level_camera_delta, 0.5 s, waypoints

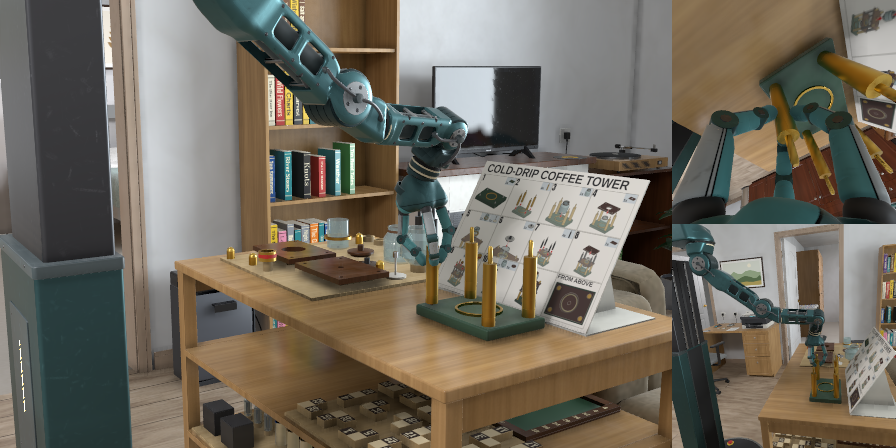R 178 338 1521, 18 98 -11, 87 -21 -45, 19, tips 0 -18 151, 15 9 151, -16 9 151. Base. Camera 1273, 0 18 98, 100 1 0

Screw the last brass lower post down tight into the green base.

R500501501500635499485t500509495i488491493m512491493 B500500500
